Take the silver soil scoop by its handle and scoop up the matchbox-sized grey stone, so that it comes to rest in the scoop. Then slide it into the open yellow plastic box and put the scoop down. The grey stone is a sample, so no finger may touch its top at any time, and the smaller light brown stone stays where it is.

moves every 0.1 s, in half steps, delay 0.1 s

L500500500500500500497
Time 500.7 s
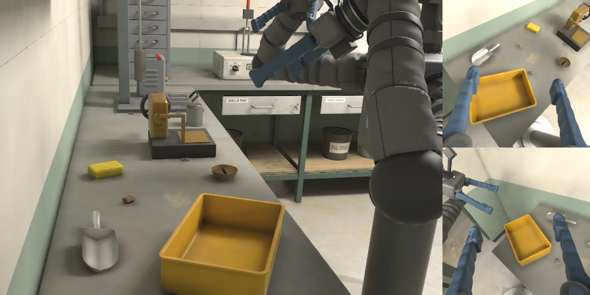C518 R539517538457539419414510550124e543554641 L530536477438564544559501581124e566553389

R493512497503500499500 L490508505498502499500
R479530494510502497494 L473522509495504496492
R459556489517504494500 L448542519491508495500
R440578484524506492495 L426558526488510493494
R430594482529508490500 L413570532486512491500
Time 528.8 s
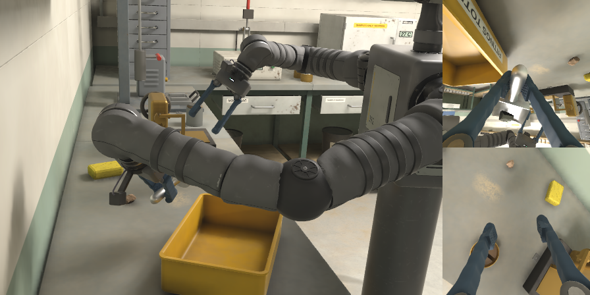C518 R495591590444579477422457545072e580553670 L480606492528572564416487552011e538571424

R506478553491524495500 L554444424527496480500
R504488529 L543456437521496482500e540510451
L532468454516498487500
L521480473510498491500
hold
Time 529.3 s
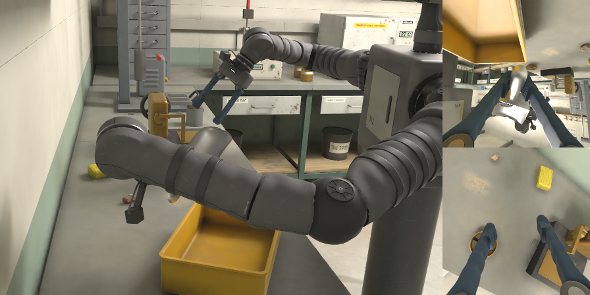C518 R496588598443580481427462557072e587551673 L490596478533557575412489547010e548573410

hold
hold
hold
L503502491492500504500
L507504481485500507500
L513508466472498511500
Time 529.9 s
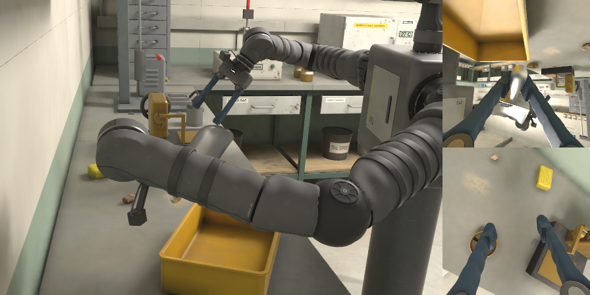C518 R496588598443580481427462557072e587551673 L491596476533557575412490547010e549573409

L516510457465498515500
L521510450460498517500
L522510446458500516500
L522510446455498517500
L520510446455498517500
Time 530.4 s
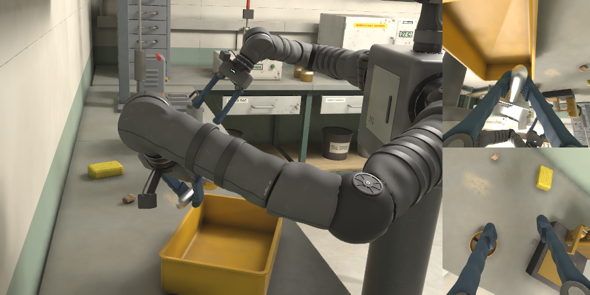C518 R496588598443580481427462557072e587551673 L495598466524581554413493548010e555566400

L520510448455498517500
L518514451457498518500
L513524458457500518500
L509532469458500521500
L504542478458500521500
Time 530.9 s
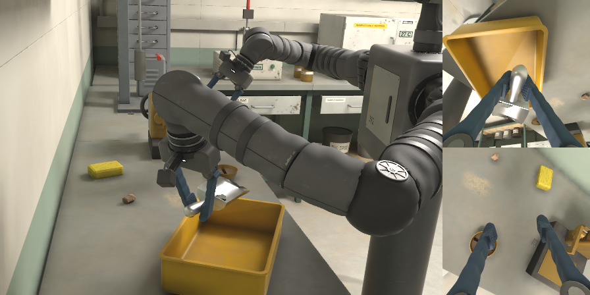C518 R496588598443580481427462557072e587551673 L498601457512595528413497548010e558561396

L500544489460500521500
L502538501460500521500
L506526513462500522500
L510510519467500520500
L510498519473500516500
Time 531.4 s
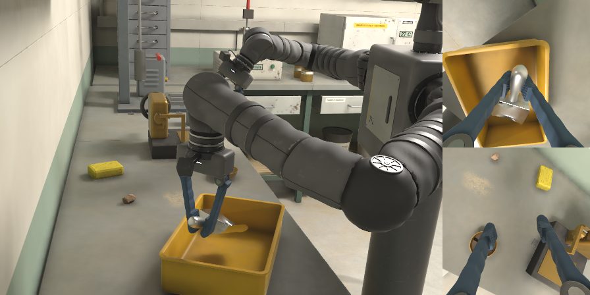C518 R496588598443580481427462557072e587551673 L499609456494600496413497549010e557559397

L510490514481500510500
L508488514485500507500
L508484512487500506500
L508484512487500506500e484470513
L508484514489500507500e485464512
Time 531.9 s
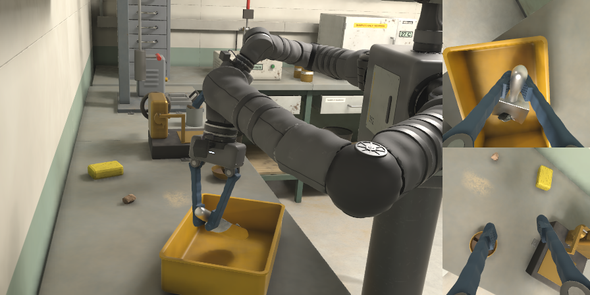C518 R496588598443580481427462557072e587551673 L501607459488598484413497550010e554556399

L506484513488500508500e484462513
L506484513489500507500e484464515
L508484512487500506500e483466517
L508484512487500506500e482466519
L507484511486500508500e482464519
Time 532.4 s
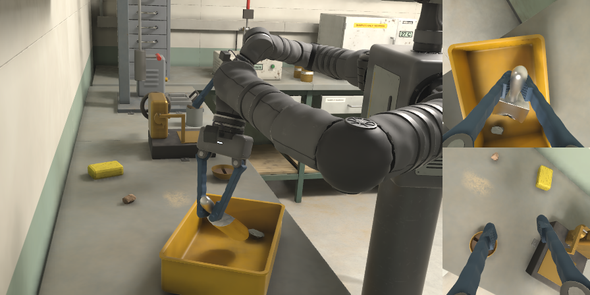C518 R496588598443580481427462557072e587551673 L502604462482595474413497550010e549547403

L507482511488500508500e483464522
L506482513488500508500e483462523
L508484514487500506500e483462523
L508484514487500506500e481460527
L507484511487500506500e483460528
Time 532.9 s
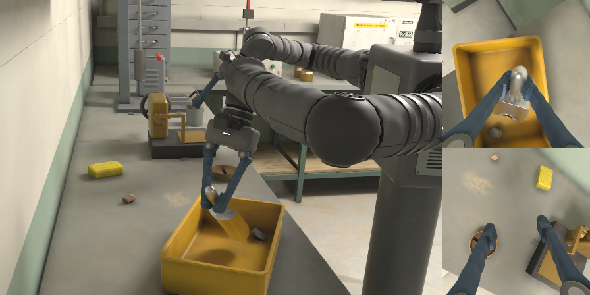C518 R496588598443580481427462557072e587551673 L504600464477591465414497550010e546539408

L507482511488500508500e485460529
L507484511488500508500e485462529
L507486511489500507500e487464529
L505490508
hold
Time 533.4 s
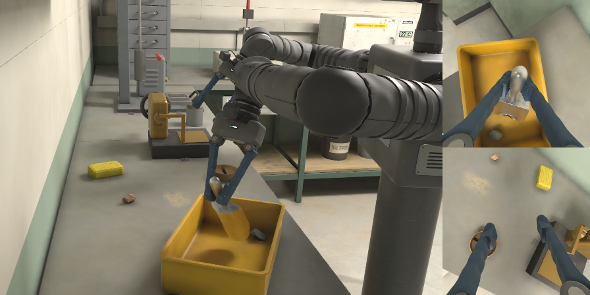C518 R496588598443580481427462557072e587551673 L505597467472586458414497551010e543532413

hold
L500500500500500500500
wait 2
L493486502503506497500e506486496
L485470505505514491500e514472492
L474452507509524486500e520466486
L466442511513532483500
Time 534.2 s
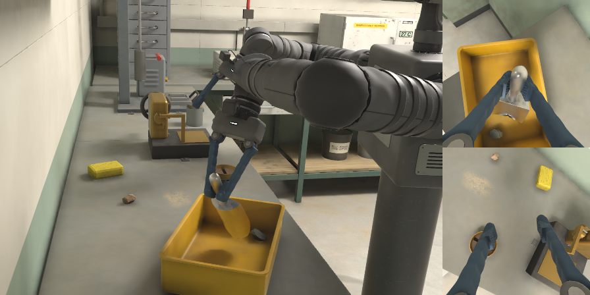C518 R496588598443580481427462557072e587551673 L504595467472587459415498553010e544530413

L458444514513538481500
L457452518511540481500
L454468521507542481500
L453480523504544482500
L452488525502544484500
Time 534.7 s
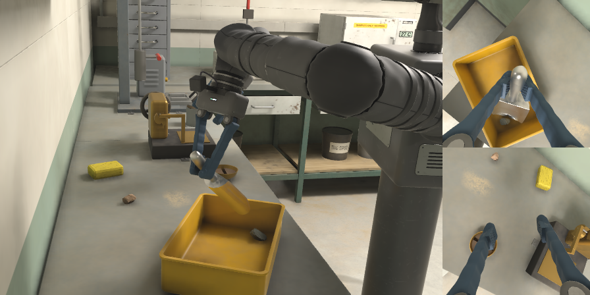C518 R496588598443580481427462557072e587551673 L496585470476593473432504573010e546525412

L454494526501546485500
L454496526501544485500
L455498524501546485500
L453500523499544485500
L452502525499546485500
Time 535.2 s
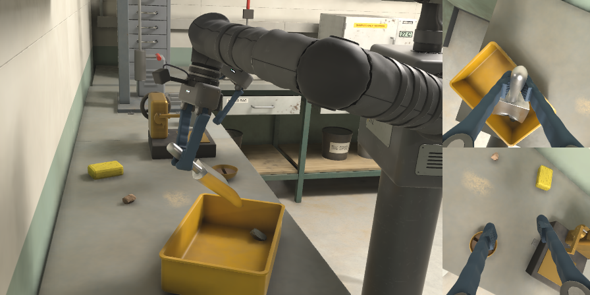C518 R496588598443580481427462557072e587551673 L486584475480596481460510591010e543524417

L453502528497546486500
L454504526497546486500
L456506526494546487500
L456508526494546487500
L455508528493546489500
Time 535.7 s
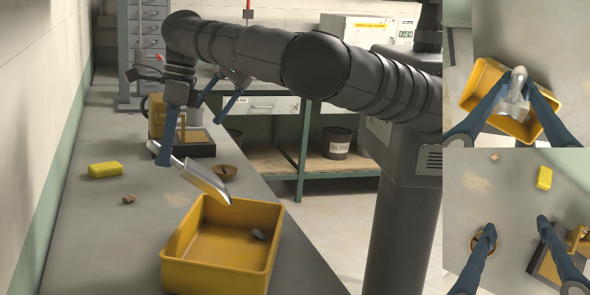C518 R496588598443580481427462557072e587551673 L476585481486598485497515599010e537523428

L456510526491544490500
L453512528490544492500
L455514528490546492500
L455516528490546492500
L458516527488546493500
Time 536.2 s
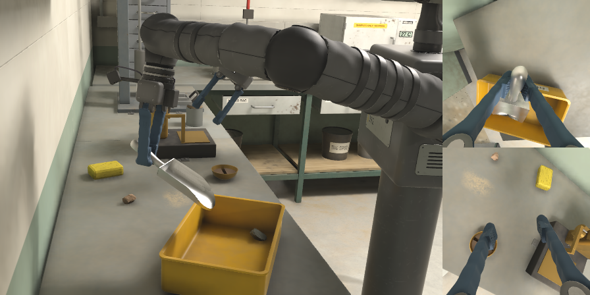C518 R496588598443580481427462557072e587551673 L467587486488598483527520594010e533522438

L458518527488546493500
L458518527488546493500
L458524527488546493500
L458528527487546495500
L461540526487546495500
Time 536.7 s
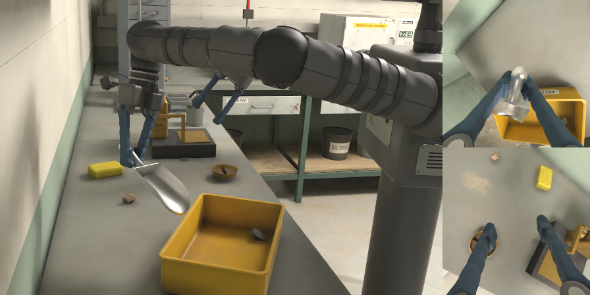C518 R496588598443580481427462557072e587551673 L457591493487597478561525575010e529525454

L464548523484544496500
L465562519484544496500e487548546
L468572518484544498500
L470586517484544498500
L473596516483544500500
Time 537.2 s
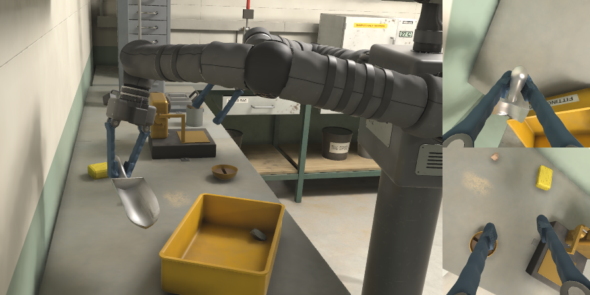C518 R496588598443580481427462557072e587551673 L450602497483595473581529552010e527532463

L477602517483544500500
L478602513483542500500
L481592512483536500500
L484578509485530499500
L489558507487520500500
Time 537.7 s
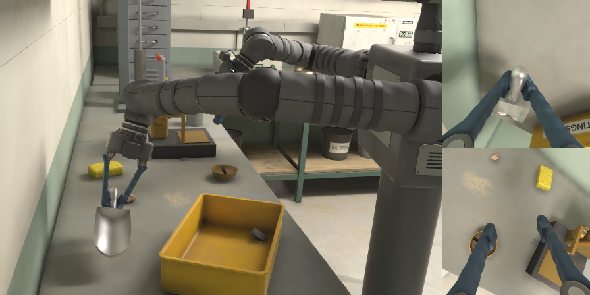C518 R496588598443580481427462557072e587551673 L445624500474591468592533518010e525547471

L494544504492512499500
L495532502494506500500
L497526501494504500500
L498516499
hold
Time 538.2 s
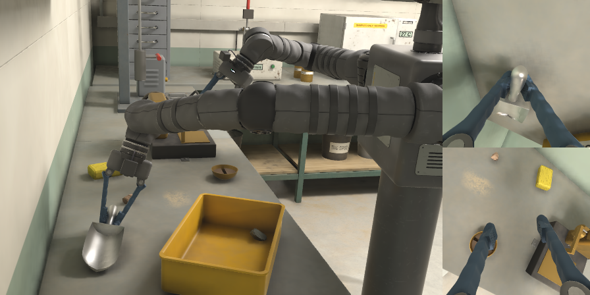C518 R496588598443580481427462557072e587551673 L443632501472589465594533509010e526551475

hold
hold
L500500500500500500521
hold
hold
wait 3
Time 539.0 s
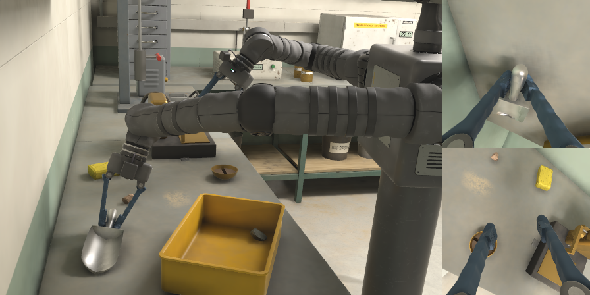C518 R496588598443580481427462557072e587551673 L443633501471589464594534508024e526552475

L501496503498500499511
L507478509
L516458519500500500516
L525430524504500501500
L535414521507502503506
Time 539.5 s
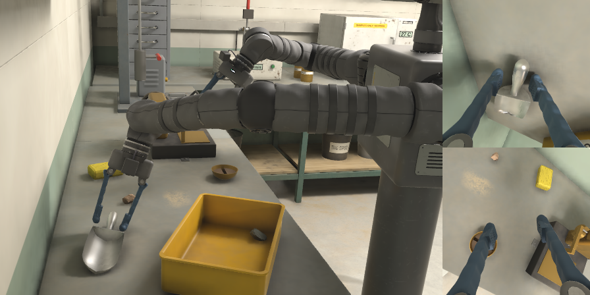C518 R496588598443580481427462557072e587551673 L444630502471589464594534508055e526550475

L546406509519504507500
L556402493530506511504e511424350
L563402479540508513500
L567402474546510515503
L566404471546510515500
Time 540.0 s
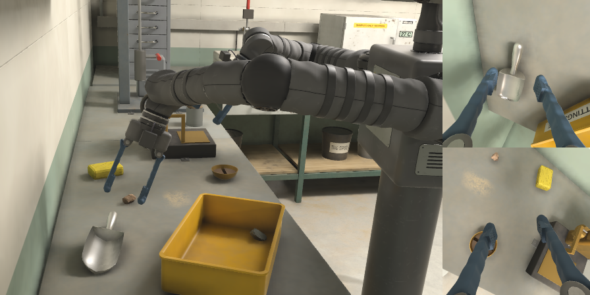C518 R496588598443580481427462557072e587551673 L455609503463591481591539511068e529532446

L564410472544510514500
L551424476536508511500
L539444482527506508500
L523468489516504504500
hold
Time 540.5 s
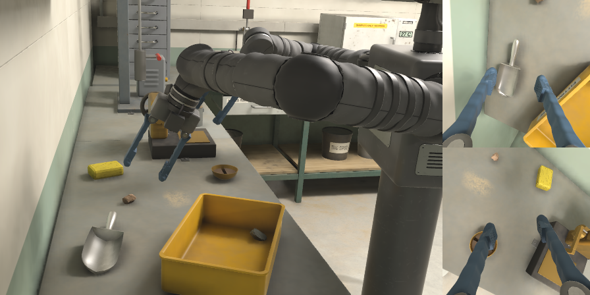C518 R496588598443580481427462557072e587551673 L466594498454589506588544516068e538531422

L503496499
hold
hold
hold
hold
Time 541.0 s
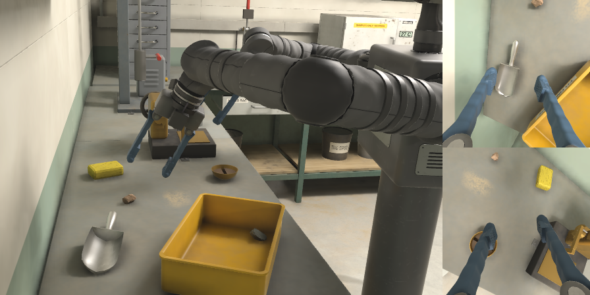C518 R496588598443580481427462557072e587551673 L467592498454588509588544516068e539531419

hold
hold
hold
hold
hold
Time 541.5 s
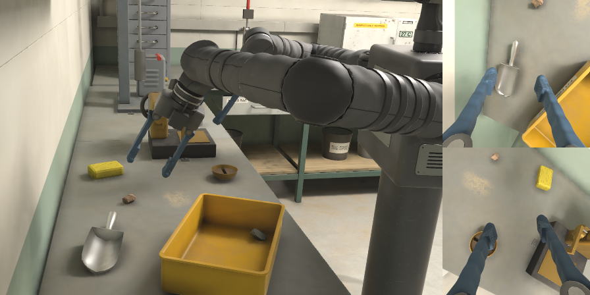C518 R496588598443580481427462557072e587551673 L467592498454588509588544516068e539531419

done
